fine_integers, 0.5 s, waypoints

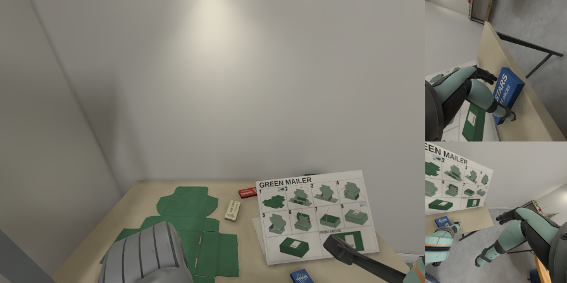R 340 44 342, 0 0 -100, 100 0 0, 81, tips 13 -10 103, 18 89 104, 3 90 105. L 409 140 19, 16 44 -88, -94 34 0, 77, tips 13 6 105, 18 -84 106, 4 -84 105. Base. Head 62 21. Camera 94 82 645, 40 82 -40, 88 -47 -9
33986,4388,34163,-22198,-22217,11,8060,1259,-1034,10330,1784,8897,10428,338,8962,10529,40891,14023,1924,-15560,22230,3885,7671,1270,557,10450,1751,-8388,10552,358,-8360,10530,0,0,0,10772,3648

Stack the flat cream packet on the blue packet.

34001,4381,34151,-22203,-22220,26,8060,1258,-1031,10331,1785,8896,10429,337,8960,10529,38804,15114,5538,-15552,21883,2957,7670,1262,551,10453,1743,-8381,10555,365,-8366,10524,-16,-4,0,10772,3648
